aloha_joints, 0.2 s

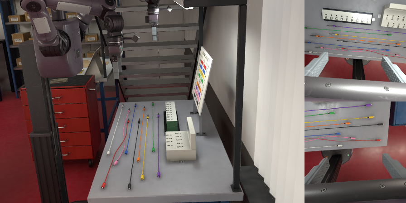R joints 1 134 11 122 -70 42 134, 379 -349 1304, 0 0 -100, 0 -100 0, 110. L joints 144 5 -134 73 -77 61 143, 540 91 1390, 0 0 -100, 0 -100 0, 110. Torso joints 918. Base. Camera 549 -1727 1630, -2 95 -32, 100 0 -5
[2.510, 0.093, -2.338, 1.278, -1.346, 1.057, 2.492, 1.00, 0.011, 2.339, 0.188, 2.133, -1.230, 0.726, 2.337, 1.00, 0.918, 0.000, 0.000, 0.000]

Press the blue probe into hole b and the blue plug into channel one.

[2.512, 0.098, -2.335, 1.283, -1.346, 1.054, 2.494, 1.00, 0.014, 2.338, 0.189, 2.137, -1.231, 0.726, 2.339, 1.00, 0.918, 0.000, 0.000, 0.000]
